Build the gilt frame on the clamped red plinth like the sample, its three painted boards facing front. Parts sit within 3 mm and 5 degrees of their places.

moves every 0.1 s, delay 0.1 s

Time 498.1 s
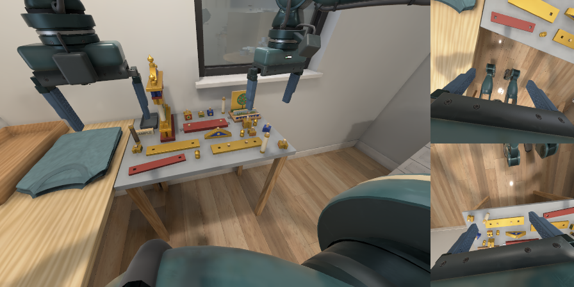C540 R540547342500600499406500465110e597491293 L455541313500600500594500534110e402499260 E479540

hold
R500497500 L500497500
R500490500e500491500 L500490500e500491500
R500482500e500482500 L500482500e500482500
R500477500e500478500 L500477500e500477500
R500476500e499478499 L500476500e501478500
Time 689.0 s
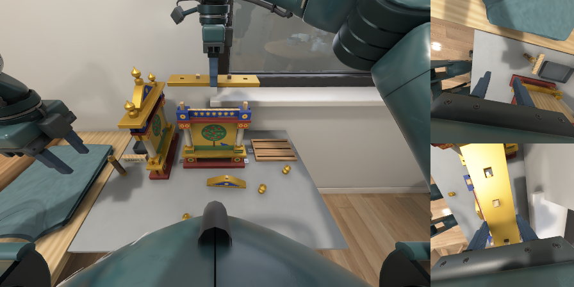C545 R503547357500600500500500600057e554507305 L422571303500600500500500600048e369534252 E500546

R500500500
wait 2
R500500491
R500501481500501500500
R500503475
R500507475
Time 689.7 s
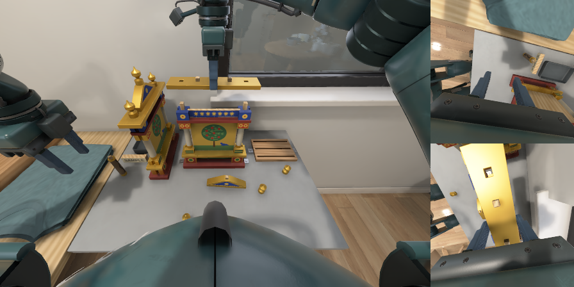C545 R502548350500600500501500600057e561506304 L422571303500600500500500600048e369534252 E500546

R500511480
R500512486
R499511493
R499509498
R500505499
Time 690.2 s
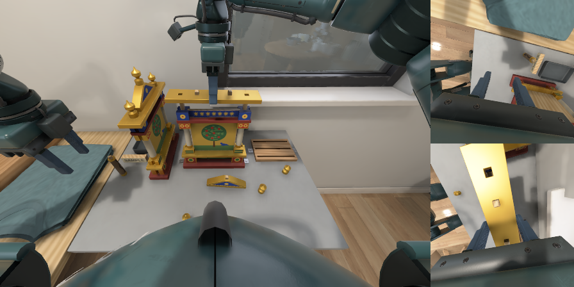C545 R502554344500600500501500600057e566506304 L422571303500600500500500600048e369534252 E500546

hold
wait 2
R500500501
R500502500
R500504500
R500505500
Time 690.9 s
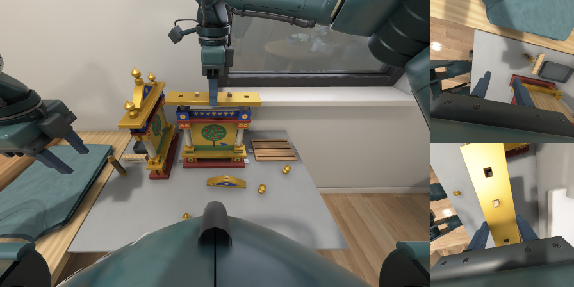C545 R502555343500600500501500600057e566507304 L422571303500600500500500600048e369534252 E500546

R500505500
R500505500
R500505500e501499499
R500505500
R500504500
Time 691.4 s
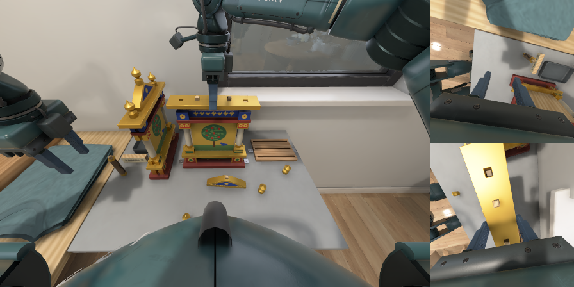C545 R502558344500600500501500600057e566507304 L422571303500600500500500600048e369534252 E500546

R500505500
R500505500
R500505500
R500504500
R500505501
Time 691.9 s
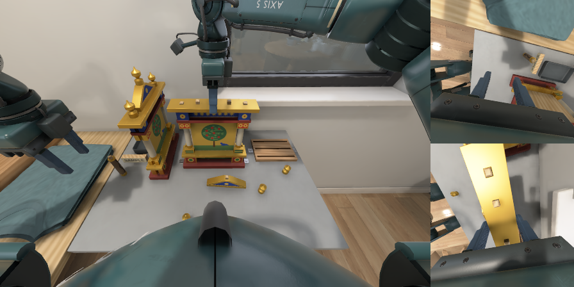C545 R502560344500600500501500600057e567508305 L422571303500600500500500600048e369534252 E500546

R500505501
R500503500
R500502500500500501500
hold
hold
R500501500500500501513
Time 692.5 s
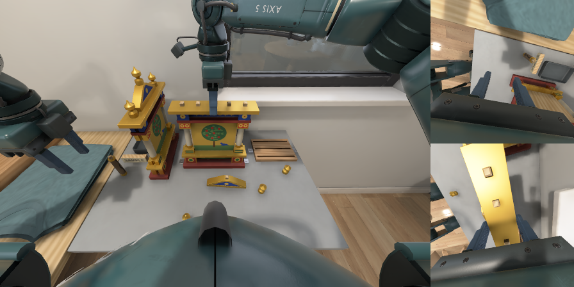C545 R502561344501600500501500600057e567509305 L422571303500600500500500600048e369534252 E500546

R500500500
hold
hold
hold
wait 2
R500489500
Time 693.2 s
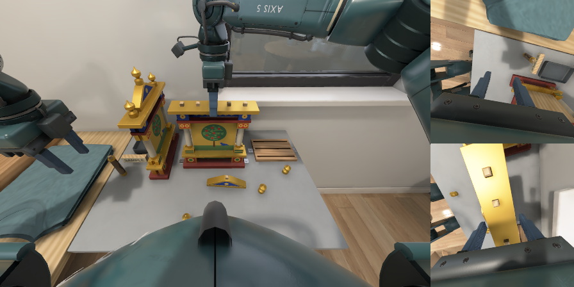C545 R502561344500600500501500600070e567509305 L422571303500600500500500600048e369534252 E500546

R501479499
R508477493
R518482485500500500472
R531490477
R539497470
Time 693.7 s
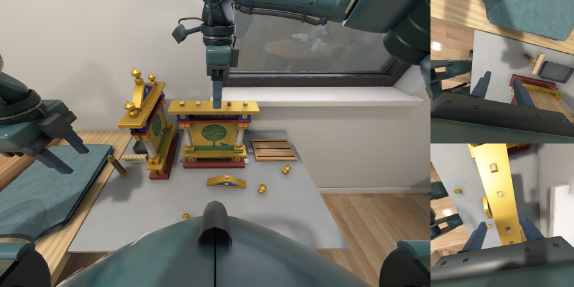C545 R508552339500600500501500600060e576504301 L422571303500600500500500600048e370534252 E500546

R543502467e549496481
R543505466
R542510467
R541516468
R538525471
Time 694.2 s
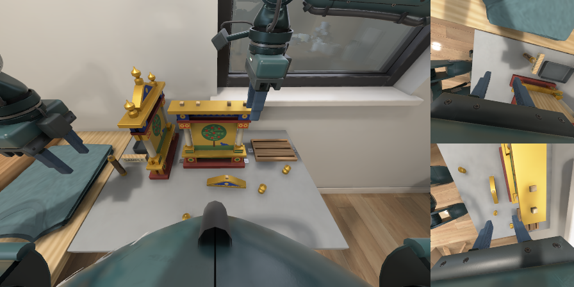C545 R530555321499600501501499600042e602506290 L422570303500600500500500600048e369534252 E500546

R534535474
R525544481e525519487
R517550487
R509552493500500499500
R504555497
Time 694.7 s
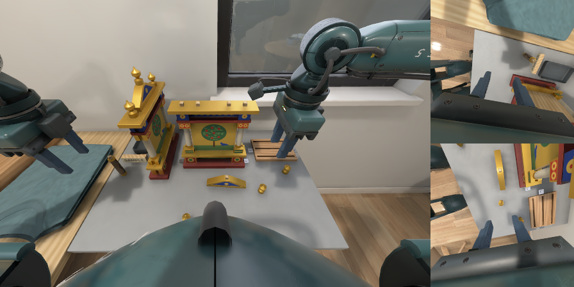C545 R544577310500600500501500600042e615517284 L422570303500600500500500600048e369534252 E500546

R501554500
R501553500e497520510
R500547500e497517509
R500538500e496516508
R500529501
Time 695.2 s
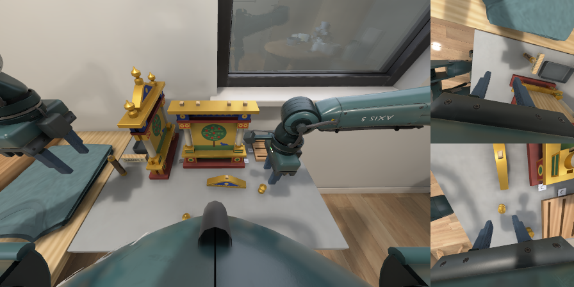C545 R545604310500600500500500600042e614528289 L422570303500600500500500600048e369534252 E500546

R500519501
R500510500
hold
hold
hold
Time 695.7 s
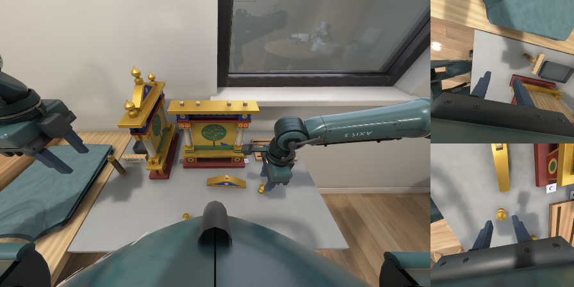C545 R545611310500600500500500600042e613531290 L422570303500600500500500600048e369534252 E500546

hold
R500509499
R500519499
R500524499
R499523499
R499519499
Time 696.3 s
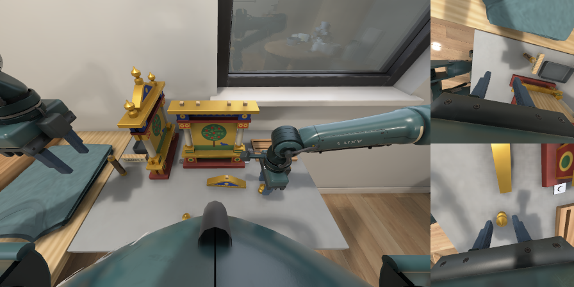C545 R545620309500600500501500600042e612535292 L422570303500600500500500600048e369534252 E500546

R500513500
R500507500
R500502500
hold
R500499501500500500471
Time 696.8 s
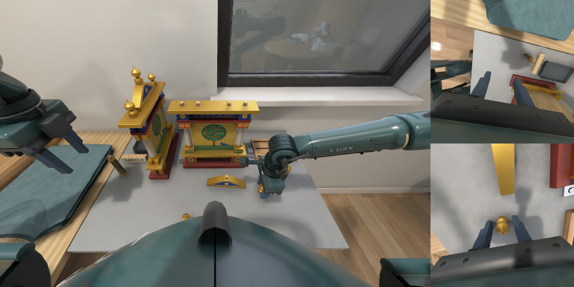C545 R545624309500600500500500600042e611537293 L422570303500600500500500600048e369534252 E500546

hold
R500500500
hold
hold
hold
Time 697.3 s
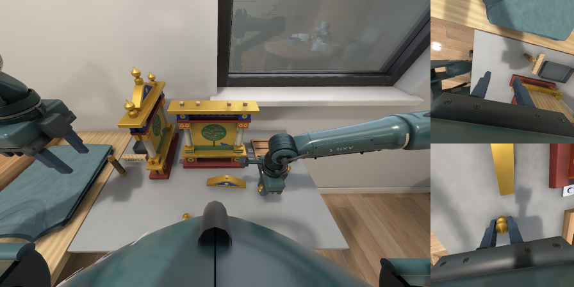C545 R544624309500600500500500600023e611537293 L422570303500600500500500600048e369534252 E500546

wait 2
R500490500e500493499
R500478500e501487497
R500465500e505480493
R500455500
R500448500
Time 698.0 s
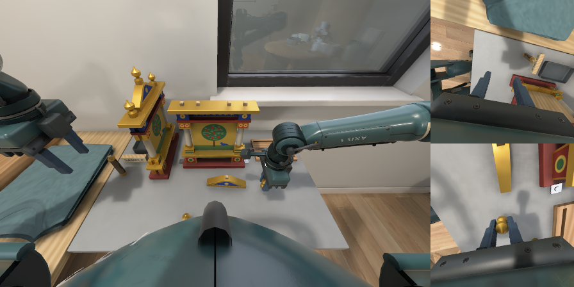C545 R545610309500600500501500600023e613529290 L422570303500600499500501600048e369534252 E500546

R499446499
R499444500
R498445502e500475491
R496445507e496474494
R493446511e491476498
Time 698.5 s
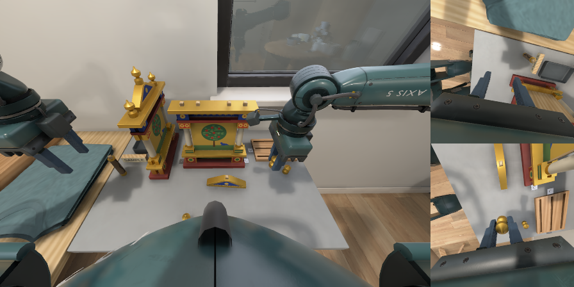C545 R544580311500600500501500600023e614517285 L422570303500600500500500600048e369534252 E500546

R489449518e486479503
R485453524e480480508
R481459531e474482513
R478465537e469485517
R476472540e464488519
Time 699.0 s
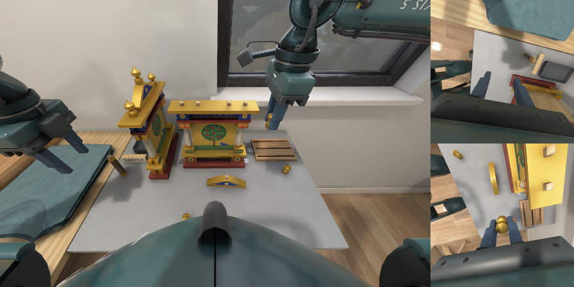C545 R535556325500600500501500600023e602506290 L422570303500600500500500600048e369534252 E500546

R476478541e463491518
R479485536501500501500
R483493530
R490504520
R495511509
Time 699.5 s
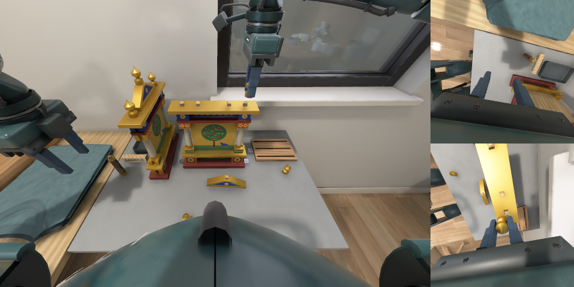C545 R526549342500600500501500600023e586505298 L422571303500600500500500600048e370534252 E500546

R499509503
hold
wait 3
R500501500
R500503501
R500505501
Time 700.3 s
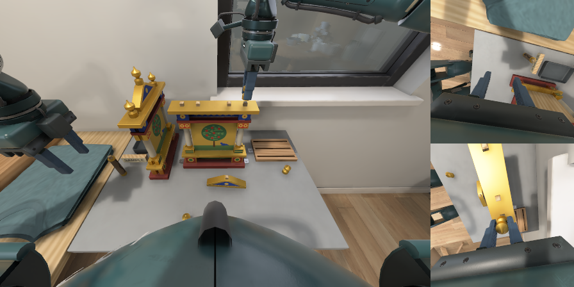C545 R525552343500600500501500600023e586506299 L422571303500600500500500600048e369534252 E500546

R500506501
R500506501
R500506500
R500505500
R500500500
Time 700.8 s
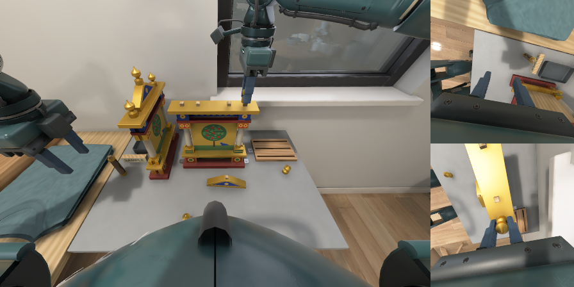C545 R525555343500600501501499600023e586507299 L422570303500600500500500600048e369534252 E500546

hold
hold
hold
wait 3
R500501500500505500500
R500503500500512500500
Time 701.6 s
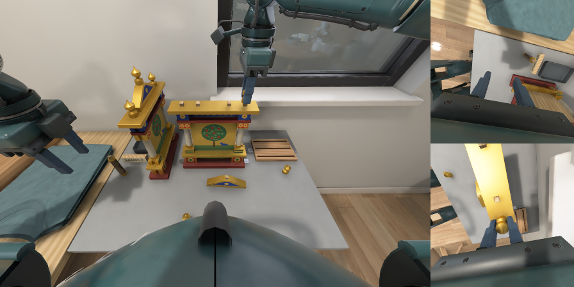C545 R525555343500600500503500600023e586507299 L422570303500600500500500600048e369534252 E500546

R500505500500516500500
R499505500499516500500
R500503500499516500500
R500502500500516500500
R500503500500517500500
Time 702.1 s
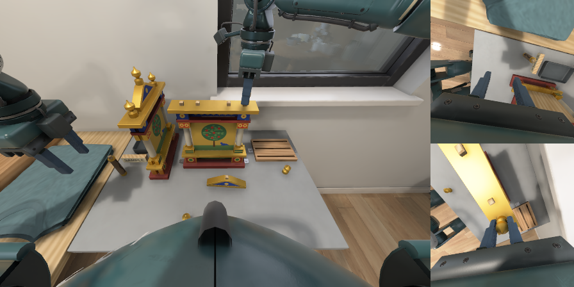C545 R525556343500600500532500595023e586506299 L422571303500600500500500600048e369534252 E500546

R500500500500496500500
hold
hold
hold
hold
R500500500500498500500
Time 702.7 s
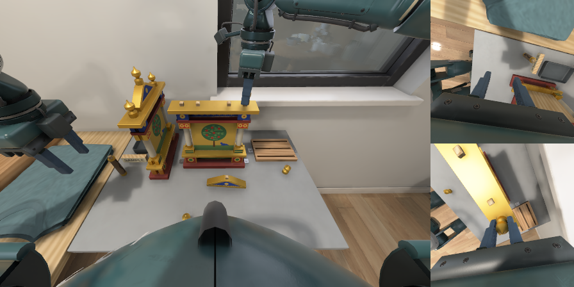C545 R525556343500600500529500596023e586507299 L422570303500600500500500600048e369534252 E500546

R500502500500491500500
R500504500500487500500
R500504500
R500503500500498500500
R500503500
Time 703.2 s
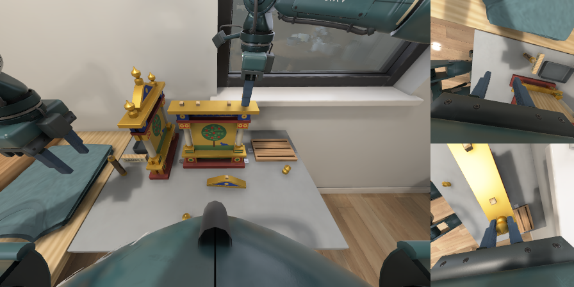C545 R525557343500600500516500599023e587508300 L422570303500600500500500600048e369534252 E500546

hold
hold
R500501500500500500513
R500500500
hold
hold
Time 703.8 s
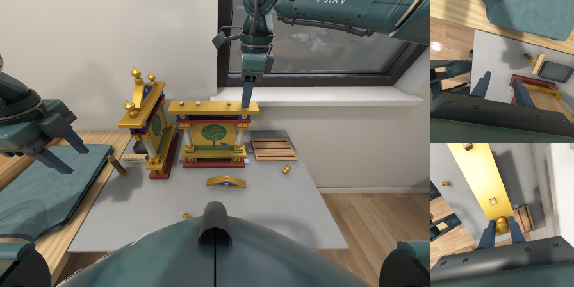C545 R525557343500600500516500599036e587508300 L422571303500600500500500600048e369534252 E500546

hold
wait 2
R500489500
R500477500
R500469497500499500500
R500467494500499500506
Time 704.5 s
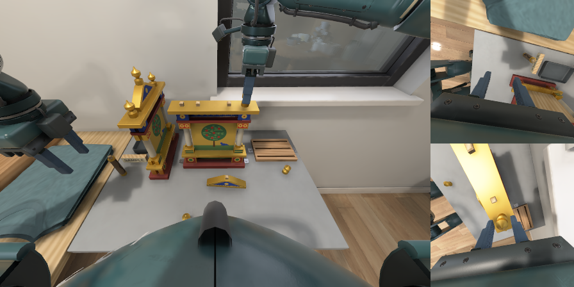C545 R525551343500600500516500599036e585505299 L422570303500600500500500600048e369534252 E500546

R500474482500499500500e503485490
R498488469e510488488
R492507462500498500500
R485522462
R480533466499498500500
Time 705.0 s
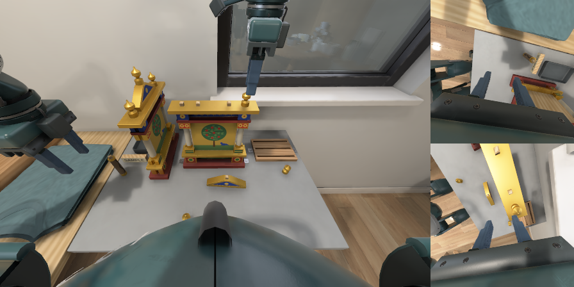C545 R523545329500600501513499599042e589501294 L422570303500600500500500600048e369534252 E500546

R477538469499498500500
R475541471499498500500
R473542473500498500500e483506511
R473543474500497500500e478506512
R474542475e476508512
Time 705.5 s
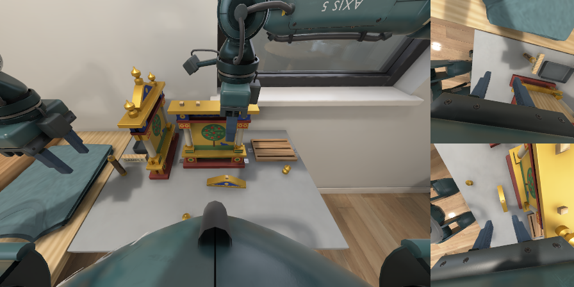C545 R509566313500600500509500600042e582505300 L422570303500600500500500600048e369534252 E500546

R474542474500498500500
R474542474500498500500
R474542475500498500500
R474542475500498501500
R474542475500497501500
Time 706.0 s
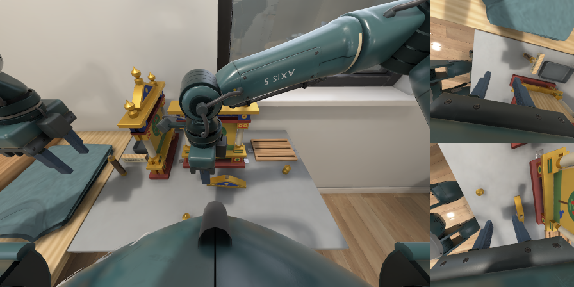C545 R495589299501600500505500600042e564512307 L422570303500600500500500600048e369534252 E500546

R475541475
R478536478500498500500
R481529482
R486521487
R491515491500499500500e484506499
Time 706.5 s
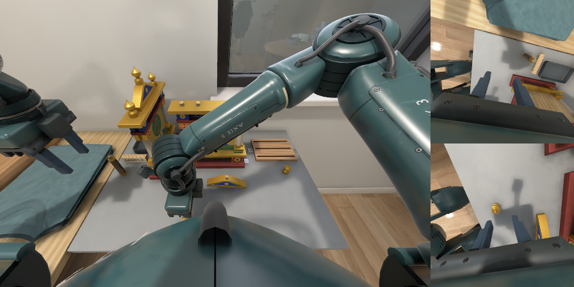C545 R483608287501600500502500600042e546521309 L422570303500600500500500600048e370534252 E500546

R495508496
hold
hold
hold
hold
R501509500
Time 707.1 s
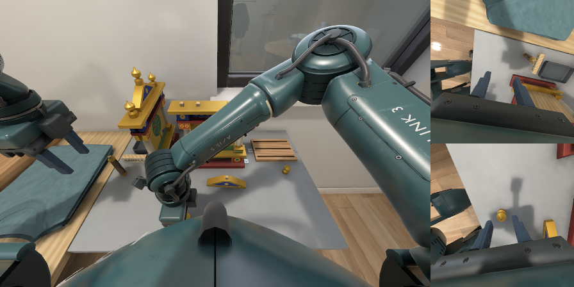C545 R481612286501600500501500600042e544522308 L422571303500600500500500600048e369534252 E500546

R501519499
R500524498
R500524499
R500519500
R500513500
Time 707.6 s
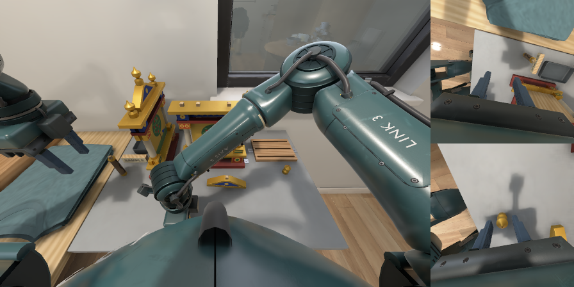C545 R482622285501600500501500600042e541528309 L422571303500600500500500600048e369534252 E500546

R500507500
hold
hold
R500499500500500500471
hold
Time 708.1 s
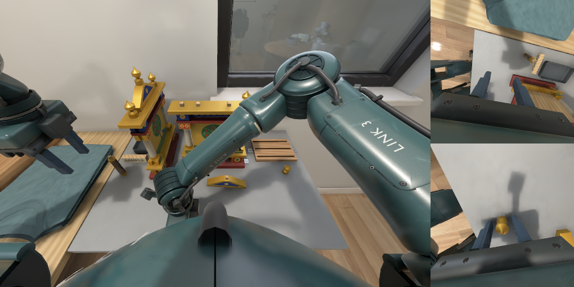C545 R482624285501600500501500600041e541529309 L422571303500600500500500600048e369534252 E500546

hold
hold
hold
hold
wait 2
R500491502
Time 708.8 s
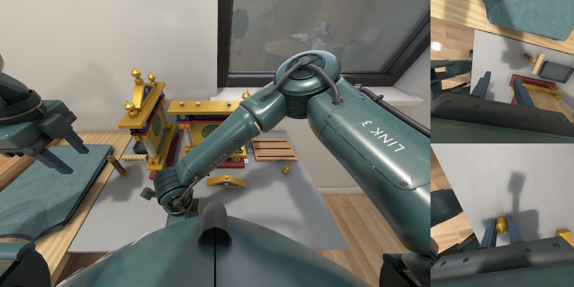C545 R482624285501600500501500600023e541529309 L422571303500600500500500600048e369534252 E500546

R500480504
R500468510
R499460516
R499454522
R499452525
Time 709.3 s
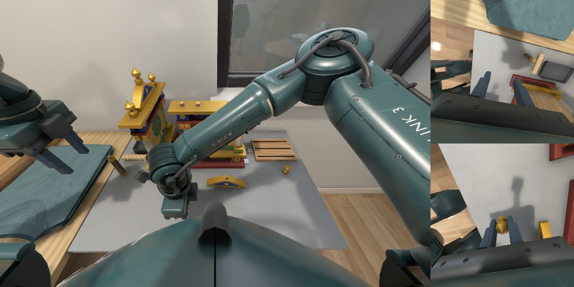C545 R481606292500600500501500600023e548520309 L422571303500600500500500600048e369534252 E500546

R498453527
R498453527
R498452528e510482494
R499453528e508484494
R498454527e504485494
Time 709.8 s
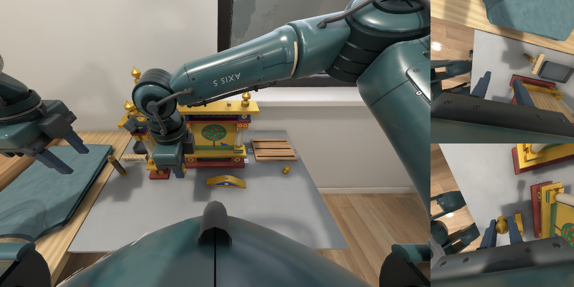C545 R481580307501600500501500600023e554511306 L422571303500600500500500600048e369534252 E500546

R498453528500500500500e501486494
R498454528e498487493
R499454529e494489493
R498455531500499500500e490490493
R498459534
